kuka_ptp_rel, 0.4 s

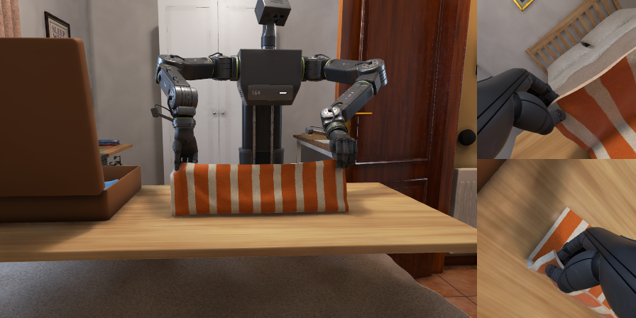R joints 84 44 -108 64 92 -58 -154, 639 -351 927, 73 -4 -68, -68 6 -73, 0, tips 19 42 100, 16 53 106, 5 46 105, -10 43 103, -23 44 92. L joints 83 28 -118 86 6 -45 113, 651 97 931, 39 -11 -92, -92 5 -39, 0, tips 13 -40 102, 17 -51 106, 3 -50 105, -11 -43 103, -23 -45 92. Torso joints 797. Base. Camera 1530 -269 1090, -98 9 -15, 9 100 0

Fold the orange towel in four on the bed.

R: PTP_REL {A1 -2.12, A2 2.31, A3 -1.14, A4 4.11, A5 -0.83, A6 1.05, A7 2.02}
L: PTP_REL {A1 -5.80, A2 1.38, A3 -1.15, A4 4.14, A5 -13.61, A6 -8.81, A7 7.15}
SET_torso({t1 -2.8})
